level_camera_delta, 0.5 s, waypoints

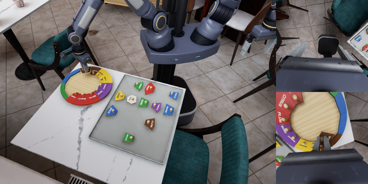R -302 708 756, 0 100 0, -74 0 67, 11. L 527 507 659, 0 100 0, -98 0 -22, 110. Base. Camera 1532, 0 77 64, 100 0 0

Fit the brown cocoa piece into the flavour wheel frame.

R491523522501508500496 L500500500500500500500 B500500500
